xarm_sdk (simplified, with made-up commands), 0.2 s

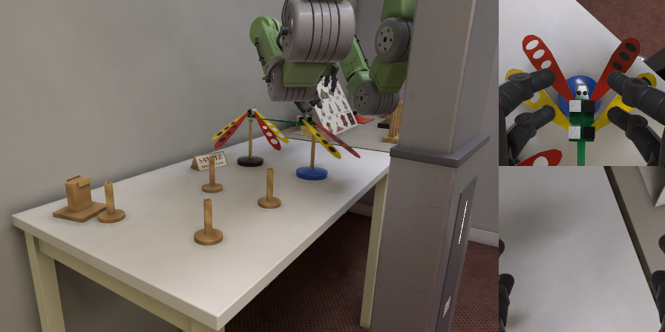R 430 -419 1040, 45 -28 -85, -21 -95 20, 126, tips 18 -74 147, 18 74 147, -18 74 147, -18 -74 147. L 297 -170 1018, -36 -42 -83, -77 64 1, 43, tips 18 28 145, 18 -31 146, -18 -32 146, -18 33 147. Base. Camera -295 793 1162, 63 -72 -29, -75 -66 1
right.set_servo_cartesian([430.3, -419.5, 1039.9, 166.4, -29.1, -6.0])
right.set_gripper_position(850)
right.move_thumb(18.4, -73.9, 146.7)
right.move_index(18.4, 73.7, 146.7)
right.move_middle(-18.4, 73.7, 146.7)
right.move_ring(-18.4, -73.7, 146.7)
left.set_servo_cartesian([296.7, -169.6, 1018.1, 179.3, -34.0, -129.3])
left.set_gripper_position(289)
left.move_thumb(18.4, 28.0, 144.8)
left.move_index(18.4, -30.8, 146.5)
left.move_middle(-18.4, -32.4, 146.4)
left.move_ring(-18.4, 32.6, 146.5)
base.move(0.0, 0.0, 0.0)

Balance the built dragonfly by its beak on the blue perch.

right.set_servo_cartesian([430.3, -419.4, 1039.9, 166.4, -29.0, -6.0])
right.move_index(18.4, 73.6, 146.7)
right.move_middle(-18.4, 73.6, 146.7)
right.move_ring(-18.4, -73.6, 146.7)
left.set_servo_cartesian([306.7, -158.3, 1048.3, 179.3, -34.0, -129.3])
left.set_gripper_position(288)
left.move_thumb(18.4, 28.1, 144.7)
left.move_index(18.4, -31.1, 146.5)
left.move_middle(-18.4, -32.8, 146.5)
left.move_ring(-18.4, 33.5, 146.9)
base.move(0.0, 0.1, 0.0)
